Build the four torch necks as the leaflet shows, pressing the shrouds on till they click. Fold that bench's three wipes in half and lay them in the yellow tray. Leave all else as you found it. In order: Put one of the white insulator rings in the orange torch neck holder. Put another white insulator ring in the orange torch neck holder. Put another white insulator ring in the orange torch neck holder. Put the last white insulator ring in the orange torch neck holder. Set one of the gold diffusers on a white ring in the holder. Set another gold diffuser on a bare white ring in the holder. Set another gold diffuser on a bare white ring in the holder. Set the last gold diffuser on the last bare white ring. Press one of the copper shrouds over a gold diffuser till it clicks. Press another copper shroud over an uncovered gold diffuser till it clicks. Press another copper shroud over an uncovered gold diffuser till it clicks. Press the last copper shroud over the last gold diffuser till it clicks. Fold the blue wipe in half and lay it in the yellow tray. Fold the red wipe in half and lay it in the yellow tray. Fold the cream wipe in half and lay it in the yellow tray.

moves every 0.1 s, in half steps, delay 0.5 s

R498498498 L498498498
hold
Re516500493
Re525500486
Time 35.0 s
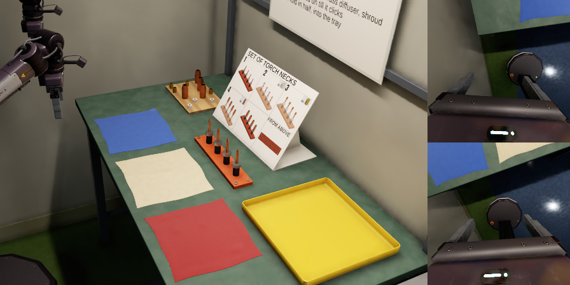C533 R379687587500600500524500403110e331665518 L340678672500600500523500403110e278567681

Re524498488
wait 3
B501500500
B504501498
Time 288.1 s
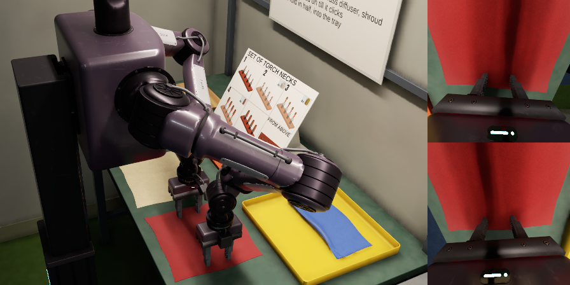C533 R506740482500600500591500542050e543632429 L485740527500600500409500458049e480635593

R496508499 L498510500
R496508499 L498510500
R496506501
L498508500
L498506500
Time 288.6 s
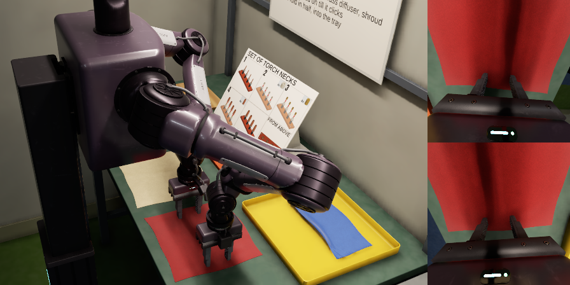C533 R506740482500600500591500542050e543632429 L485740527500600500409500458049e480635593

hold
hold
R496504499500500500490 L498506500498500500492
R496502499500500500490
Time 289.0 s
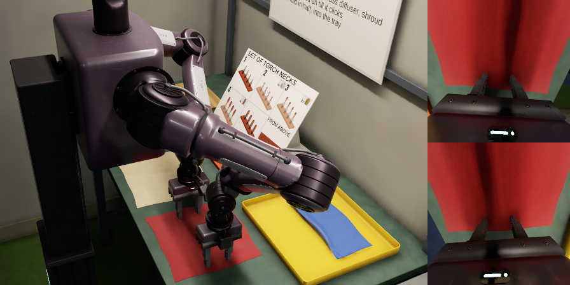C533 R506740482500600500591500542050e543632429 L485741527500600500409500458049e480635592

L498504500500500500500
hold
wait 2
R498504500500500500495 L498504500500500500492
hold
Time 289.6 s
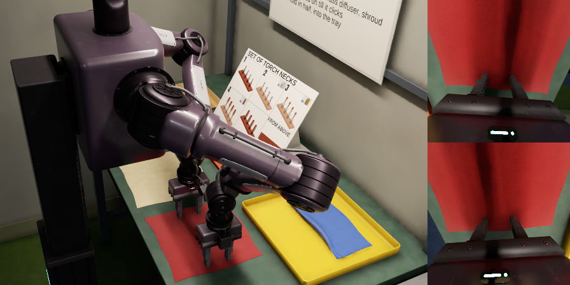C533 R506740482500600500591500542050e543632429 L485741527500600500409500458048e480635593

hold
hold
R498502500500500500490 L496504499500500500492
R498504500500500500490
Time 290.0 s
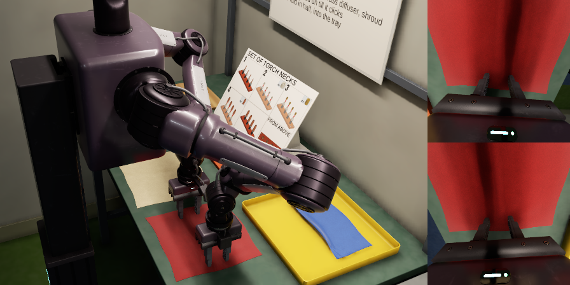C533 R506740482500600500591500542040e543632429 L485741527500600500409500458042e480635593

hold
L498506500
R498502500500500500493 L498506500498500500492
hold
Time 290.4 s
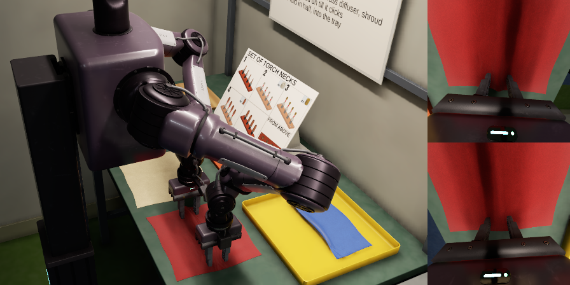C533 R506740482500600500591500542029e543632429 L485741527500600500409500458029e480635592

R498504502
R498504500502500500504 L496504501
R498504500
R498504500500500500500
R498504500500500500491 L498506502500500500492
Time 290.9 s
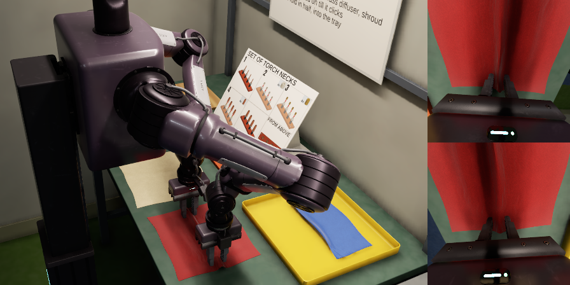C533 R506740482500600500591500542027e543632429 L485741527500600500409500458021e480635593

hold
hold
hold
hold
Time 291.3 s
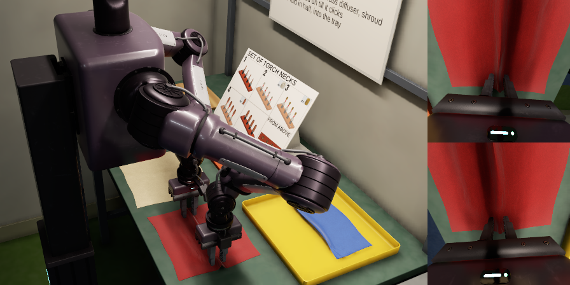C533 R506740482500600501591500542021e543632429 L485741527500600500409500458020e480635593

L498504502
R498502500500500500495 L498504502500500500494
hold
R498504500 L496506499
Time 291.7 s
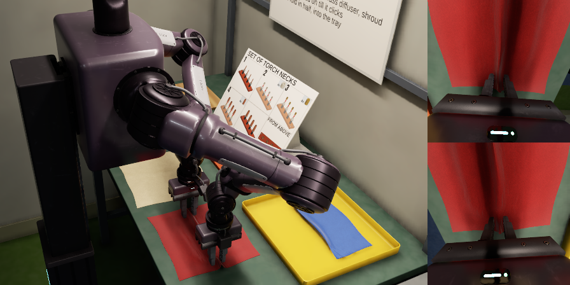C533 R506740482500600501591500542014e543632429 L485741527500600500409500458014e480635593

hold
L496504501500500500495
hold
L498506502
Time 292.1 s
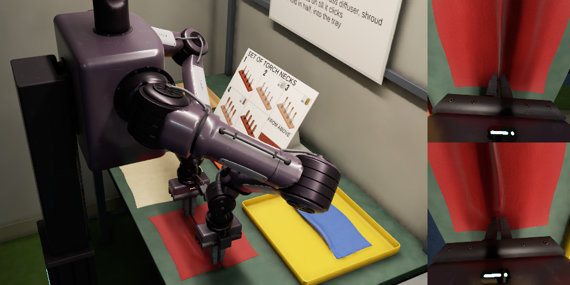C533 R506740482500600501591500542008e543632429 L485741527500600500409500458007e480635593

hold
hold
hold
hold
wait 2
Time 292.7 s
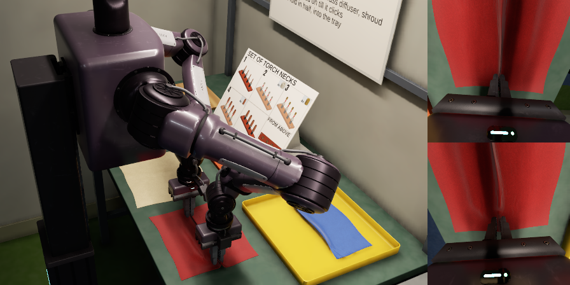C533 R506740482500600501591500542008e543632429 L485741527500600500409500458002e480636593

hold
hold
hold
R498502500
hold
R498504500500500500495
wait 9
R498496498 L496498501
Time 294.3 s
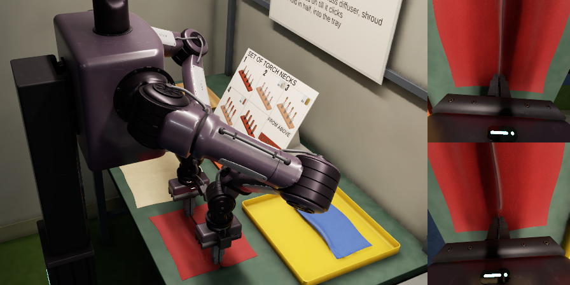C533 R506740482500600501591500542003e543632429 L485741527500600500409500458002e480636593

R498486498 L496488501
R498470500 L498470502
R498454500 L498452500
R498442500498498500500 L498442500
R496434499 L496436499
R498432500 L496432499500498502500
R498432500e508460501 L498432502e509454504
R498434500 L500434502e517436497
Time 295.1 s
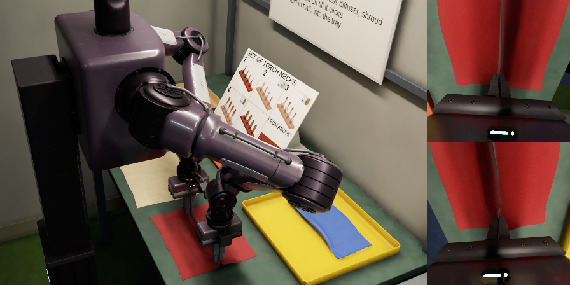C533 R506736482500600501591500542003e544629427 L485736528500600500409500458002e480633594

R500434500 L500434500e520420491
R504438499 L504438499e514422490
R512446500500498498500e501456494 L510446500502500500500e509442497
R526458501501498496500e498450489 L524458500503498496500e500462498
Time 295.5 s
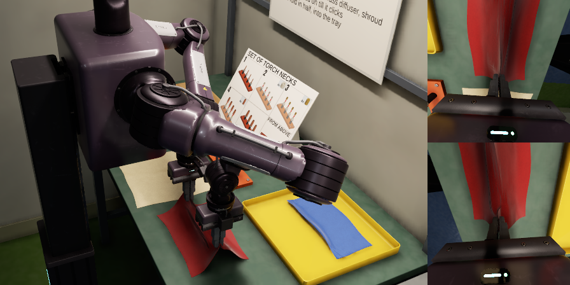C533 R506723482500600500590500543003e545624426 L485723527500600499410500457002e480627596

R540468501503500492500e494460477 L538468501503500492500e506460491
R553478501504500491500e487476469 L553478501504500491500e512452478
R563488501504500491500 L563486501506500491500e512464480
R567492500504500491500 L567490500506500489500e511484482
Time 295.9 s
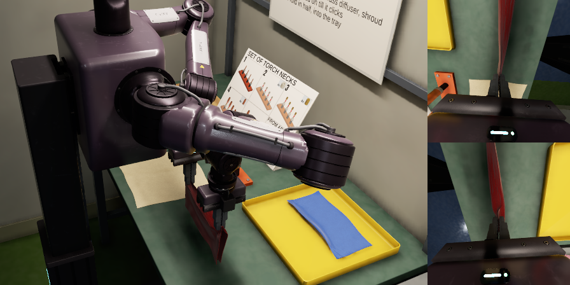C533 R506708482500600500590500543003e546615425 L485709527500600500410500457002e484611595

R567492502504500489500 L567492502504500489500e509492483
R566492504504500489500 L566492504504500489500e509494483
R566494506506500489500 L564494505504500489500e509494483
R568496508506500487500 L566496508504500489500
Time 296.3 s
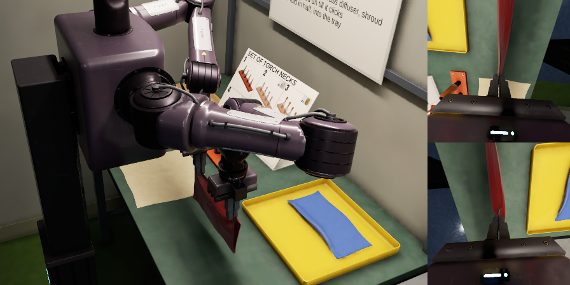C533 R515701482505600502590495543003e544606420 L494701528504600502410505457002e486601592

R567498510506502487500 L565500510506500489500
R567502514506502487500 L567502514506500487500
R567504514504500487500 L566506516506500487500
R564506516504500487500 L564506518504500487500
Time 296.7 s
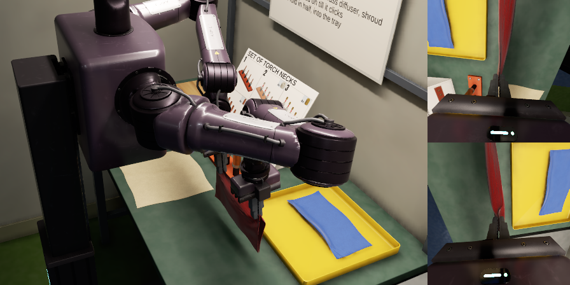C533 R531699482512599506589487543003e541605413 L509699528512599506411513457002e488598588

R564506518506500487500 L564506518504500487500
R564504518506500487500 L564506516506500487500
R566504516506500487500 L564506516506500487500
R566506516506500487500 L564506516506500487500
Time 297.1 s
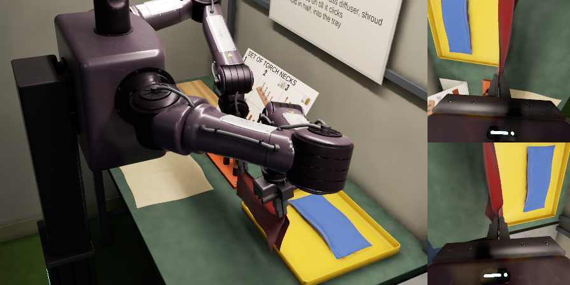C533 R548700485522597511588476542003e539606409 L527700530521597511412524458002e491598584

R566504516506500487500 L566504516506500487500
R564504516506500487500 L564504518504500487500
R562504515506500489500 L562506517504500487500
R556502514504500489500 L556504514504500489500
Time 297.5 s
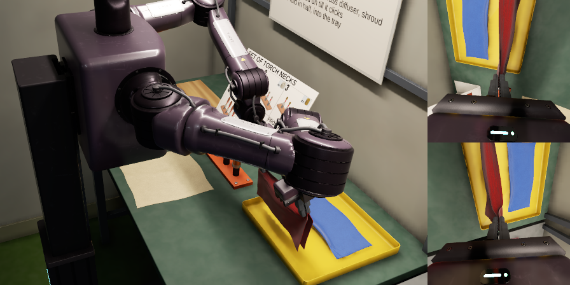C533 R562701488530594514585467541003e540607409 L540701533529595514415532459002e492600582

R548502513504500489500e507504516 L548502513504500489500
R533502510503500492500e508502514 L533500510503500492500
R517500505503500496500e504500509 L515500505503500496500
R506498503 L504498503
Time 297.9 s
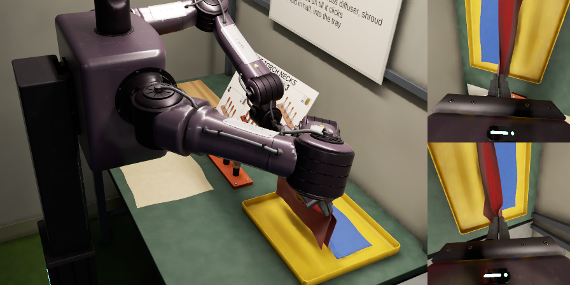C533 R579703492539590519581457539003e540609411 L557703537539590519419543461002e495603577

R498498500500500498500 L498498502500500498500
R496498499
hold
hold
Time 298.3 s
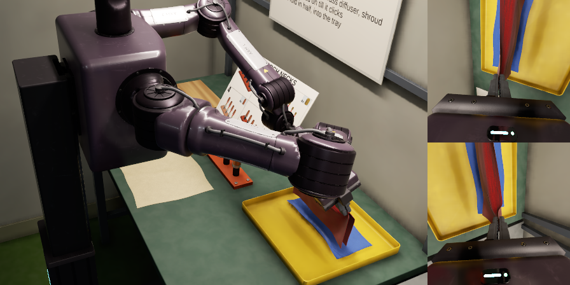C533 R589704494544587521579451538003e541610413 L567704539544587521421549462002e496605575

hold
hold
hold
hold
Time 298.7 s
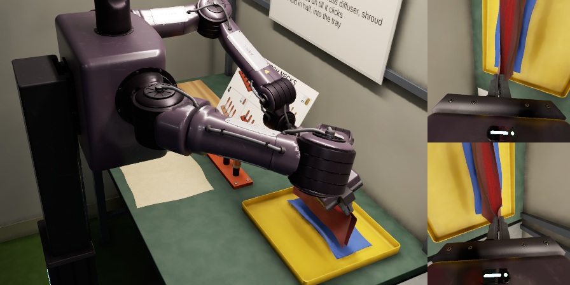C533 R590704494545586522578450537003e541610413 L568704540545587522422550463002e496605574

hold
hold
hold
R496506501 L496506499
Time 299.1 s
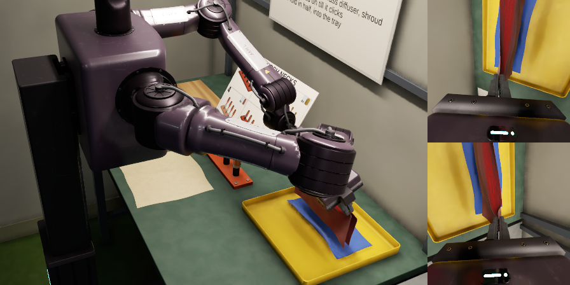C533 R590704494545586522578450537003e541610413 L568704540545587522422550462002e496605574

R496514501 L496514499
R492518501 L494518499
R490518498 L491518496
R483520495 L483520493
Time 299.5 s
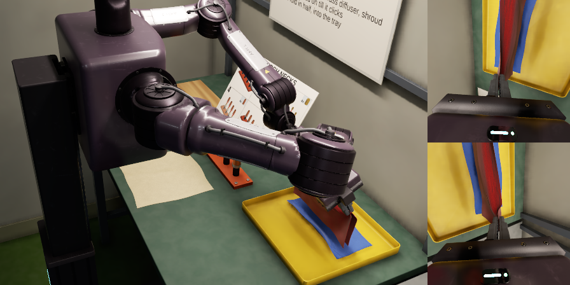C533 R590704494545586522578450537003e541610413 L568704540545587522422550462002e496605574

R479520492 L477520492e505510493
R477518492 L477520492e505510493
R477520490 L479520492e505512495
R477520490 L477520492
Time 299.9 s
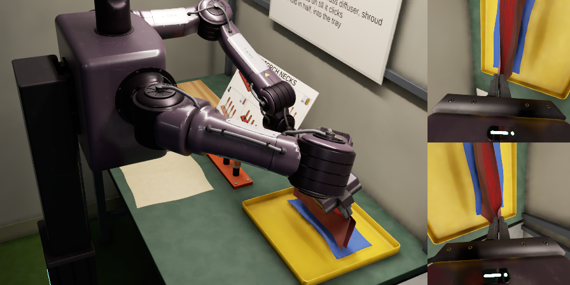C533 R589707494545587522578450537003e542611413 L568707539545587522422550462002e496606574

R479520492 L477520492
R479520492 L479520492
R477520490 L479520490
R479518492 L477520490
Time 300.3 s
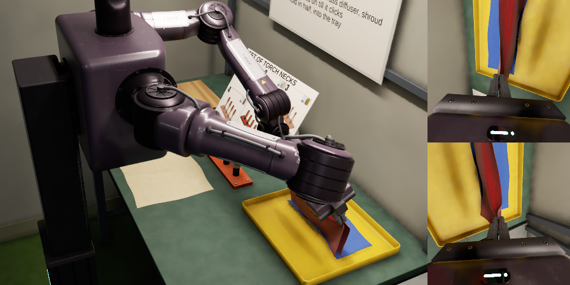C533 R586711493545586522578450537003e541613412 L564712538545587522422550462002e497609573

R477520492 L477520492
R477520490 L477520492
R479518490 L477518492
R479518492 L477518492
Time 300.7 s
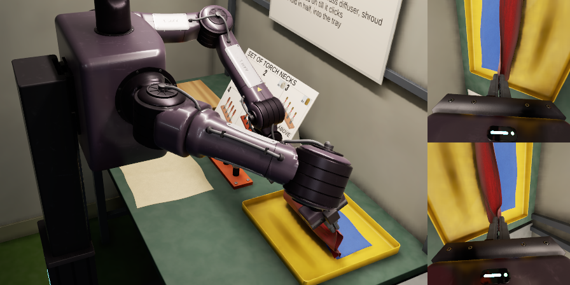C533 R581717490545587522578450537003e540615411 L560716536545587522422550462002e497611572

R477518492 L479520492
R477518490 L479520490
R477518492e502504502 L477518490
R479518492 L477518492e501512492
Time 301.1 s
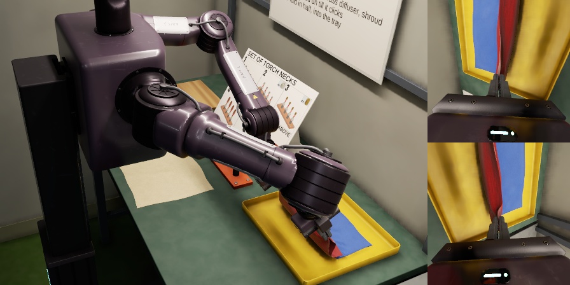C533 R577721488545586522578450537003e539617409 L555721533545587522422550462002e497615571

R479518492 L477518492e502510490
R477518490e493516493 L479518492
R479518492e490522490 L477518490e498522500
R477518490e493518493 L477518490e491534506
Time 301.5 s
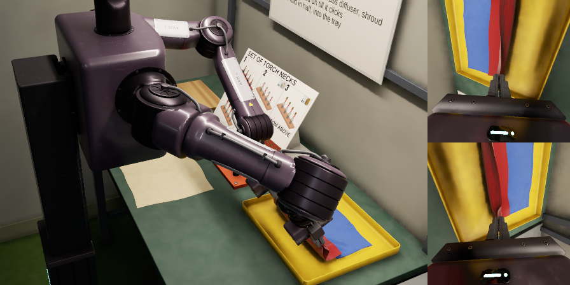C533 R573726486545587522578450537003e538619408 L551726531545587522422550462002e497618570

R479516490 L479518492e493528505
R479516492 L481516494
R483514493 L483514493
R487510496 L485510495
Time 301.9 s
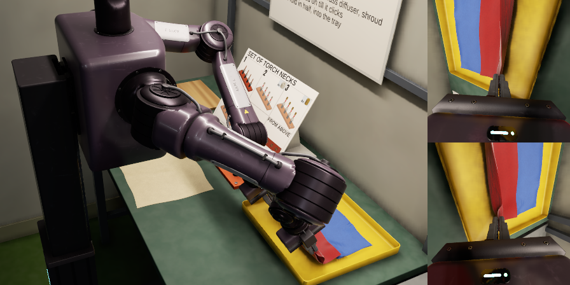C533 R568730484545586522578450537003e538621408 L547730529545587522422550462002e497621568

R491506496 L490506498
L494502499
hold
hold
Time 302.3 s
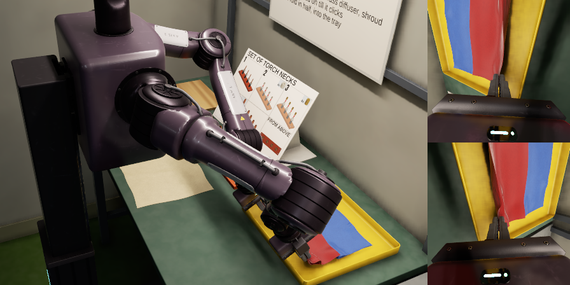C533 R564734482545586522578450537003e536624406 L543735527545587522422550462002e496626569

hold
hold
R492494499 L490494498
R487492496 L484490497
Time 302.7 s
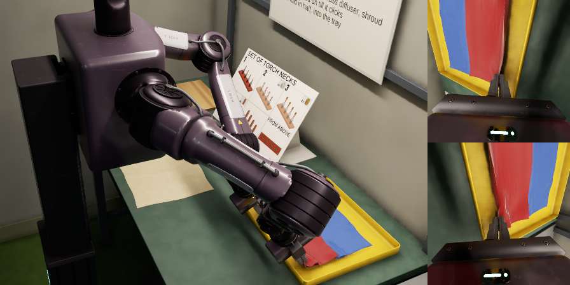C533 R562736481545587522578450537003e536624406 L541736526545587522422550462002e496628568

R485490495 L487490496
R487490496500500500513e492502488 L489490496500500500514
R492492497
hold
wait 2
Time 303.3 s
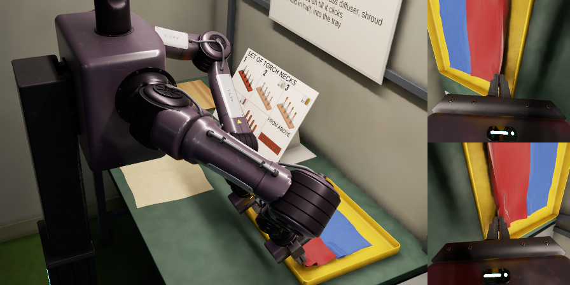C533 R561736481545587522578450537003e535624405 L539736526545587522422550463002e496628569

hold
L496498501
R496494499 L496494499
R496488499500500500503 L496488499
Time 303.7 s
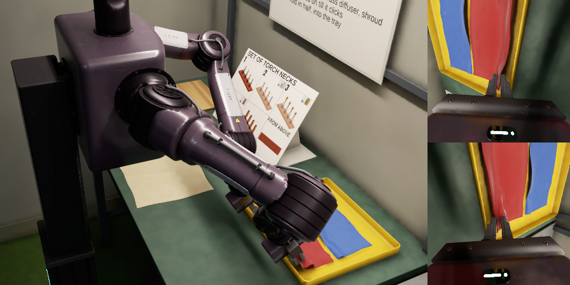C533 R560734480545587522578450537016e534624403 L538734525545587522422550463016e496627569

R494480499498500502500 L492478499500500502500
R490470498497500504510 L490470498497500504510
R486460498497500508500 L487462496497500508500
R485454495496500511510 L483456495496500511520
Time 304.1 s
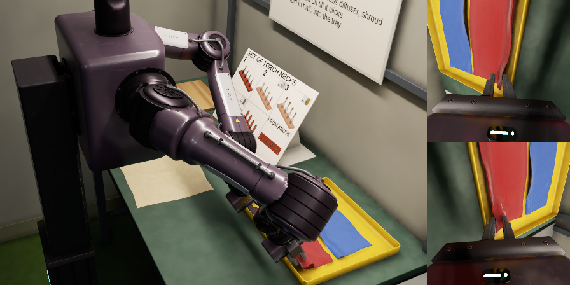C533 R560734480545587522578450537016e534624403 L538734525545587522422550463016e496627569

R485456493494500511500 L485456495494500511500e499472514
R485464495494500511500 L487464496494500511500
R490478498 L492478499
L496492499
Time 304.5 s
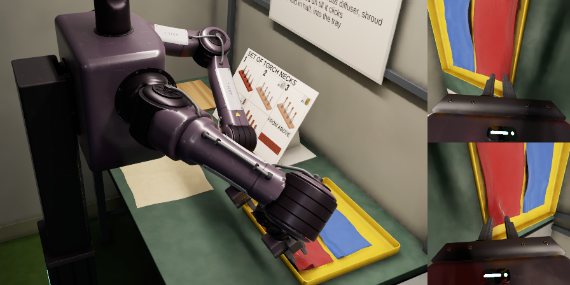C533 R558729479543588521579452538026e533622401 L537729524543588521421548462016e496625571

hold
hold
hold
hold
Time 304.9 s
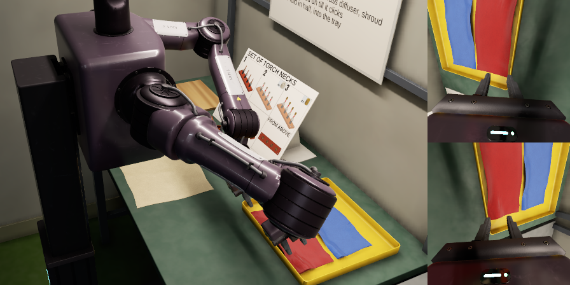C533 R556721478536592518583460540036e532618399 L534721523536592517417539460036e495620574

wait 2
B499503500
B494514500
R496498501498500500500 B489527500
B486534500
R490492510 B487531500
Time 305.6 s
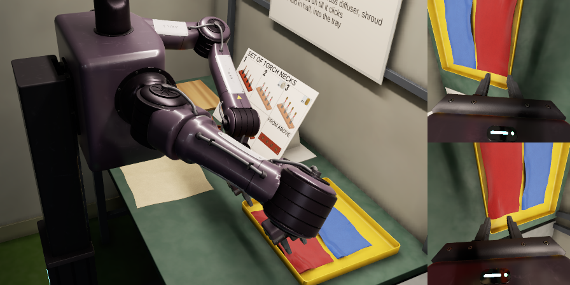C533 R556720478535592517583460540036e532618399 L534720523535592517417539460036e495619574

B492520500
hold
hold
hold
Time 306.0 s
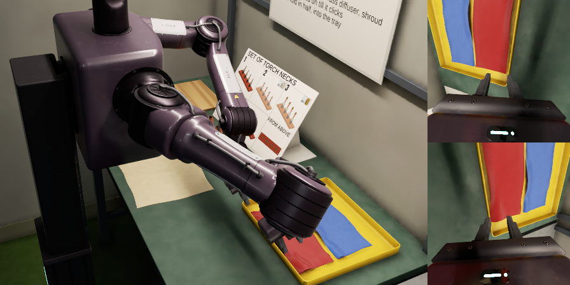C533 R552721481535592517583461540036e527618403 L530721526535592517417539461036e491619579

hold
hold
hold
R493496505500500500500
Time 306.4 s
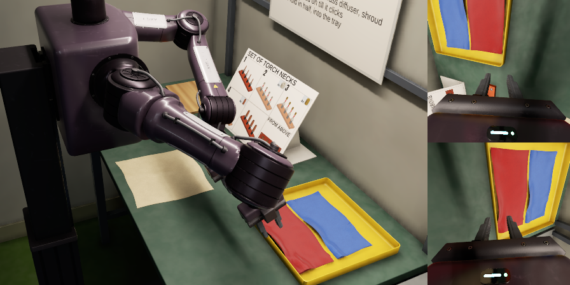C533 R543720490536592516583461540036e520618410 L521720535536592517417539460036e484620585

hold
hold
R500500498
R491498503 L491498503
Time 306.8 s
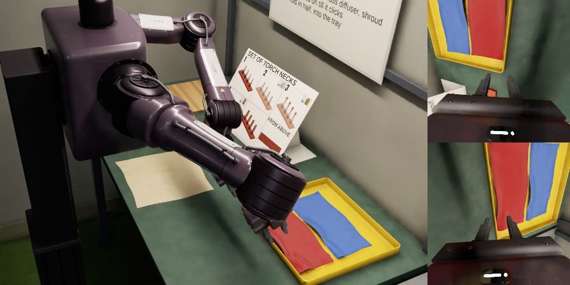C533 R545721488535592517583461540036e521618410 L523720533535592517417539461036e484619585

R481496507497500504500 L481498507497500504500
R462496509495500507506 L464498510497500508505
R443496512494500513500 L443498512494500513500
R426498513493500517511 L426498513491500519510
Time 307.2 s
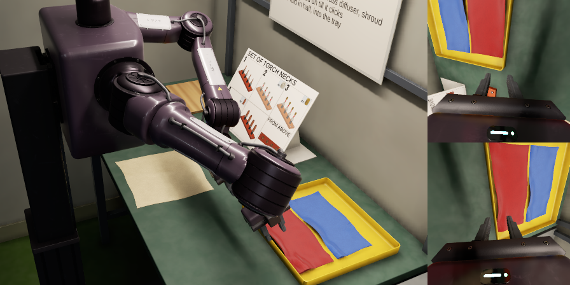C533 R544721489535592517583461540036e520618410 L522720534535592517417539460036e484619585

R414498515490500521500 L414496515490500521500
R411498520488500520512 L411498522490500521512e473496550
R415498531491500519500e537512576 L415500533491500519500e464492554
R423500545493500515500 L425502545493500515500
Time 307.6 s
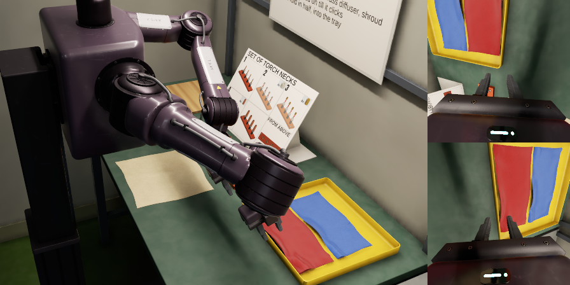C533 R540720489532593515584464540036e522618412 L518720535533593516416536460036e483619587

R433502557494500509500 L435502557496500509500
R438504564497500506500 L439504566497500506500
R443504569497500506500 L443506569497500506500
R442506573497500506500e510510614 L442506571499500506500e430488561
